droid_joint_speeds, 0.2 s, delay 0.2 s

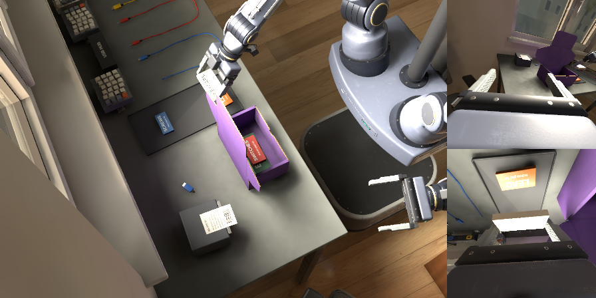R joints -11 27 -15 105 -29 17 17, 569 -239 114, 55 2 -84, -4 100 0, 99. L joints 71 16 3 140 89 77 14, 354 328 164, 93 -35 -7, -34 -93 14, 110. Torso joints 431. Base. Camera 855 556 1431, -16 -40 -90, -89 45 -4

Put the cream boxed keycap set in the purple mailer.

[-0.95, 0.28, -0.46, 0.03, -0.14, 0.08, 0.86, 0.13, 0.00, 0.00, 0.00, 0.00, 0.00, 0.00, 0.00, 0.00, 0.000, 0.000, 0.000, 0.00]
